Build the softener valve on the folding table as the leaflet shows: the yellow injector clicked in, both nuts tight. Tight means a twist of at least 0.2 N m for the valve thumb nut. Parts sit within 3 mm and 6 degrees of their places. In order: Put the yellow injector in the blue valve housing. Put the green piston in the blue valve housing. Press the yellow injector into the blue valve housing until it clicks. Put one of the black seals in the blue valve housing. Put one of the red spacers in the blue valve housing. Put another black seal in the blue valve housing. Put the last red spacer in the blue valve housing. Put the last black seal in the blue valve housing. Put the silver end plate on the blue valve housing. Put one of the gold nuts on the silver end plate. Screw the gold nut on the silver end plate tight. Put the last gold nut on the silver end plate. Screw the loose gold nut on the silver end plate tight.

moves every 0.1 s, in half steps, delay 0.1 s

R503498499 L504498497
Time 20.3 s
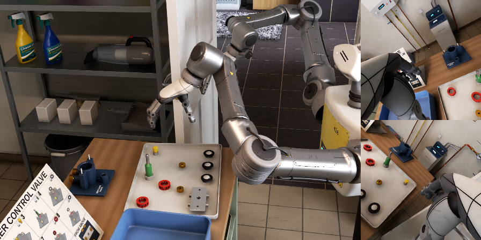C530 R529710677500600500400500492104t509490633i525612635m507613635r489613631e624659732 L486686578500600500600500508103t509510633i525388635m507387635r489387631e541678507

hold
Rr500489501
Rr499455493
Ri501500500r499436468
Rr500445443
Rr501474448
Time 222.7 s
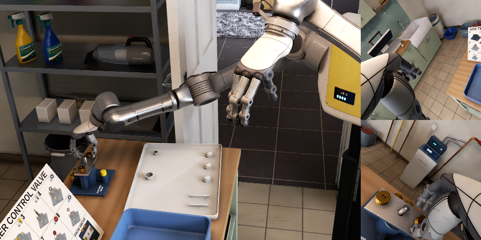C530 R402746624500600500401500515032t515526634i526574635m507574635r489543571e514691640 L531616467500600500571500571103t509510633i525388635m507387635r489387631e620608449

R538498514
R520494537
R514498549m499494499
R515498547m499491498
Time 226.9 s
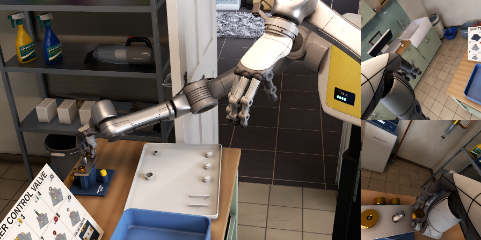C530 R404746628500600500427500568015t516535634i527565634m507568635r489546560e511693629 L531616466500600500571500571103t509510633i525388635m507387635r489387631e620608449

Rt505540480
R504496500500500500500t505540480
Rt505540480
Rt505539481
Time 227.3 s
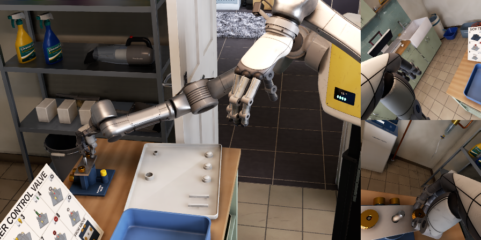C530 R404746628500600500427500568015t516535634i527566634m507568635r489547560e511693629 L531616467500600500571500571103t509510633i525388635m507387635r489387631e620608449

Rt505540480
R504496500500500500500t505540480
Rt505540480
Rt505539481
Rt505539481
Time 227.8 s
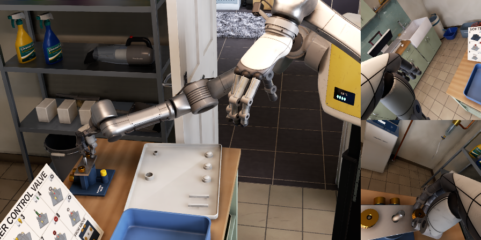C530 R404746628500600500426500567015t516535634i527566634m507568635r489547560e511693629 L531616467500600500571500571103t509510633i525388635m507387635r489387631e620608449

Rt505538482m499481491
Rt502519493i498492497m500491496
R505498504500504500500t500499500i500500501m500499500
R505500504500506500500i500501500m500501500
hold
Rt500501499i500501499m500501500
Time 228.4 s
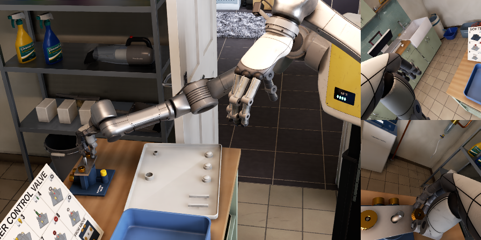C530 R404746628500600500428500569020t516532634i527567635m506569635r489547560e511692629 L532616467500600500571500571103t509510633i525388635m507387635r489387631e620608449

Rt500500499i500501500m500502500
Rt499496500i500505500m500505500r500499501
R504496500t499492500i500509500m500507500r500498505
Ri499508500m500505500r500499506
Rt499497501i498503501r500499506
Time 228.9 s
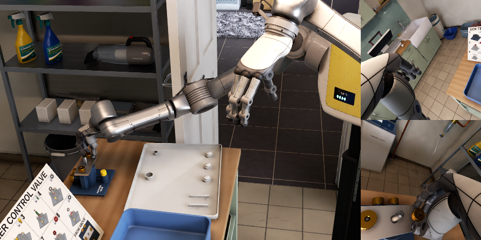C530 R404747628500600500428500569028t515529634i527572635m506573635r489545562e511692629 L531616467500600500571500571103t509510633i525388635m507387635r489387631e620608449

Rr500499506
hold
R504494500t500501500r500499503
R504492500
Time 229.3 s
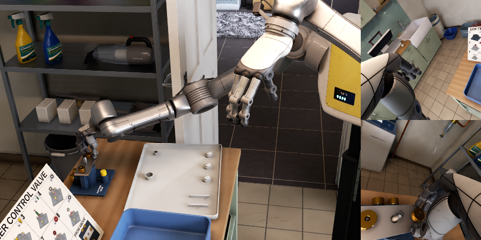C530 R404746628500600500428500569034t514525635i526575636m506576635r489544570e511692629 L531616467500600500571500571103t509510633i525388635m507387635r489387631e620608449

R502492501500474500500
R502496501500436500500
R505496503500432500500
R507494504499462502500
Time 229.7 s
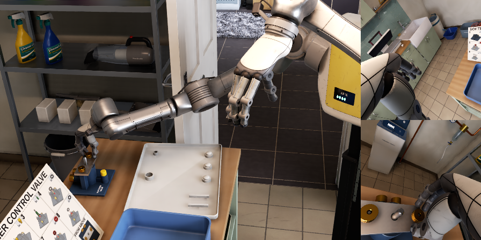C530 R404746628500600501416500554034t514526634i525575636m506576635r489543571e513693634 L531616466500600500571500571103t509510633i525388635m507387635r489387631e620608449

R504494500497488501500
hold
hold
Rt500501500i500499500
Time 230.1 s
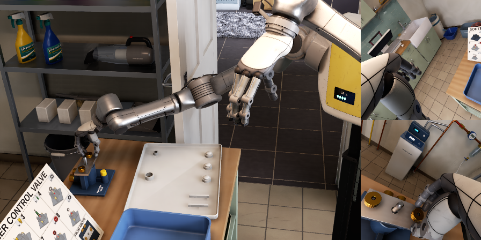C530 R404746628500600500408500538034t514526634i525575636m506576635r489543571e515694639 L531616467500600500571500571103t509510633i525388635m507387635r489387631e620608449

Rt501504500i500496500m500497501
R504496502t501506500i500494500m500496501
R503498499i500494500m500495500
Rt501505500i500494500m500494500
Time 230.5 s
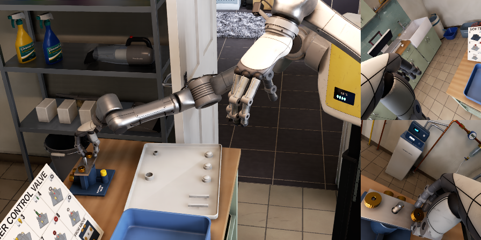C530 R404746628500600500408500538028t515529634i525572636m506574636r489543571e515694640 L531616467500600500571500571103t509510633i525388635m507387635r489387631e620608449

Rt501504500i500494500m500494500
Rt500499500i500499500m500495500
Rt500503499i500497499m500499499
Rt502520494i498489496m500492496r500500499
Rt504535486i497482493m500485492r500500497
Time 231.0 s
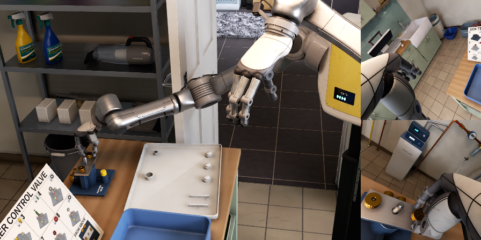C530 R404746628500600500408500538021t515531634i526568636m506568636r489543571e515694639 L531616467500600500571500571103t509510633i525388635m507387635r489387631e620608449

R503496499t506543479i496478491m499480490
Rt505541480i496478491r500500497
Rt505541480i496478491r500500497
R503496499500510500500t505541480r500500497
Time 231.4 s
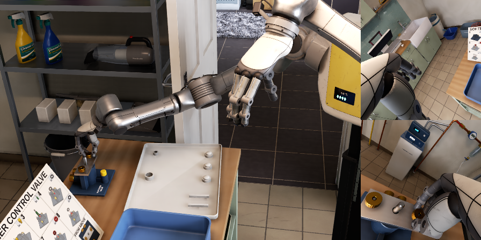C530 R404746628500600500408500538016t516534634i526567635m505566635r489543567e515694639 L532616467500600500571500571103t509510633i525388635m507387635r489387631e620608449

R503500499500526500500t505541480r500501497
R503500499500536500500t505540480r500501497
R503500499502540501500t505541480r500501497
R504500502502536501500t505540480r500501497
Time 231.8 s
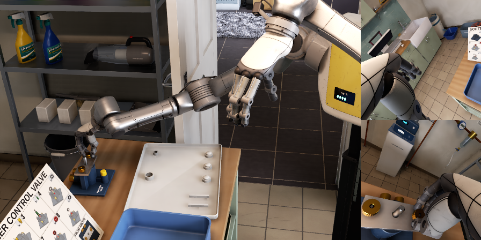C530 R404746628500600499416500554016t516534634i525566635m505567635r489544564e513694635 L531616467500600500571500571103t509510633i525388635m507387635r489387631e620608449

R504500502500530500500t505540480
R504500502500520500500t504541480r500501498
Rt504541480r500502499
Rt504541480
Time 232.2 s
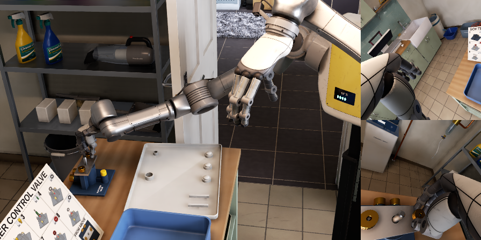C530 R404746628500600500427500568016t516534634i526565635m505567635r489546561e511693628 L531616467500600500571500571103t509510633i525388635m507387635r489387631e620608449

Rt504541480
R504496500500500500500t504541480
Rt504541479
Rt504541480
Rt504541480
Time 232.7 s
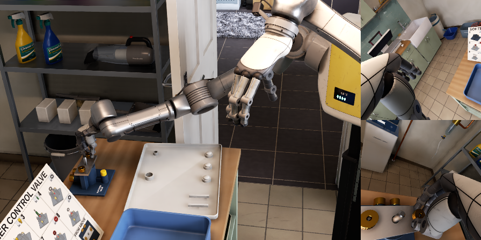C530 R404746628500600500426500568016t516534634i526565635m505567635r489547560e511693628 L531616467500600500571500571103t509510633i525388635m507387635r489387631e620608449

Rt504541480
R504498502t501524491i498489496m500489496
R504498502500504500500t500502500i500499500m500499500
Rt500499500i500501500m500501500
hold
R506498501500502500500t500500499i499501499m500501499
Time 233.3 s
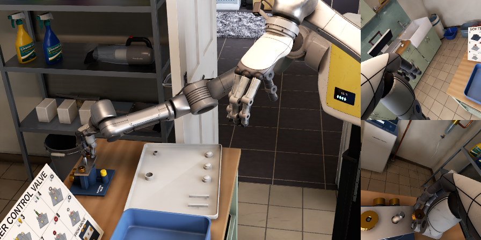C530 R404746628500600500427500568019t515532635i526566635m505568635r489547560e511693628 L531616467500600500571500571103t509510633i525388635m507387635r489387631e620608449

Ri500501500m500501500
Rt500497499i500504500m500505500
Rt499493499i500509500m500508500r500498505
Rt499493500i499509500m501507500r500497507
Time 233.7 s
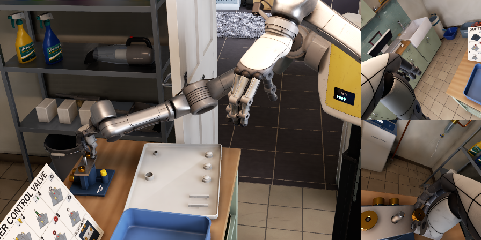C530 R404746628500600500428500569022t515531634i526569635m505570635r489547560e511693628 L531616467500600500571500571103t509510633i525388635m507387635r489387631e620608449

Rt499497500i500505500m501503500r500497507
Rt500500501i500500501r500499506
Ri500499500
Ri500499500r500500503
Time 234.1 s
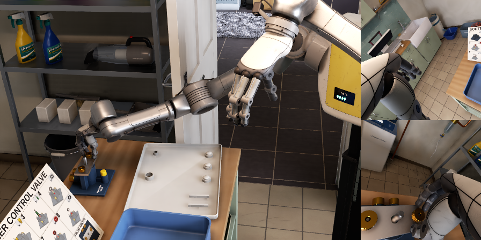C530 R404746628500600500428500569035t514525634i526576635m506576635r489544568e511693628 L531616467500600500571500571103t509510633i525388635m507387635r489387631e620608449

hold
hold
R504486500500494500500t499497500i500504500m500503501
R504474500500488500500t499494500i500506500m500506501
R504458502500482500500i500506500
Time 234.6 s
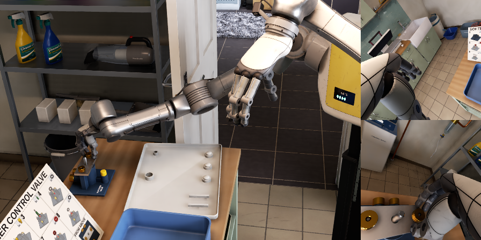C530 R404746628500600500427500568035t514525634i526576635m506576635r489544571e511693629 L531616467500600500571500571103t509510633i525388635m507387635r489387631e620608449

R505448503500476500500
R509434500500468500500
R514426498500462500500
R521422497500460500500
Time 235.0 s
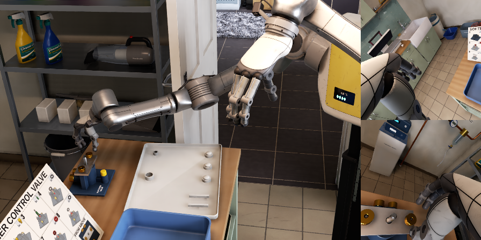C530 R404736628500600500416500555046t514520634i526582635m506581636r489544571e513692636 L531616467500600500571500571103t509510633i525388635m507387635r489387631e620608449

R526428497498464499500
R524440496498470499500
R520454496498476499500
R514470498498482499500
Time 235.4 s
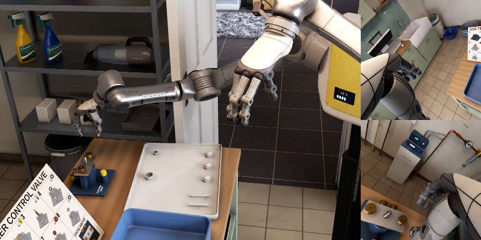C530 R408722627500600500405499532046t514520634i526582635m506582636r489544571e516690647 L532616467500600500571500571103t509510633i525388635m507387635r489387631e620608449

R512482499498490499500
R507490499500496500500
hold
hold
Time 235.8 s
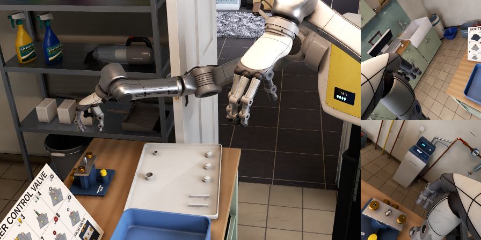C530 R410718627500600500403500524046t513520634i526582635m506582636r489544571e517689651 L531616467500600500571500571103t509510633i525388635m507387635r489387631e620608449

hold
hold
hold
hold
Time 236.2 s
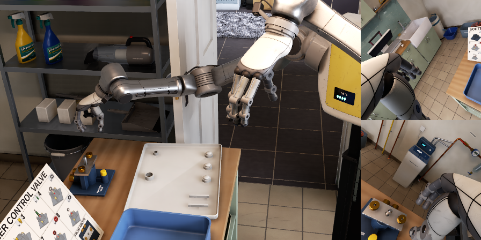C530 R410718627500600500403500524046t514520634i526582635m506582636r489544571e517689651 L531616467500600500571500571103t509510633i525388635m507387635r489387631e620608449

hold
hold
hold
hold
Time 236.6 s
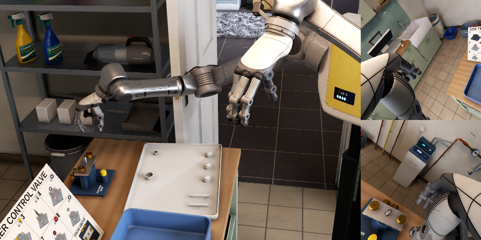C530 R410718627500600500403500524046t513520634i526582635m506582636r489544571e517689651 L531616467500600500571500571103t509510633i525388635m507387635r489387631e620608449

done
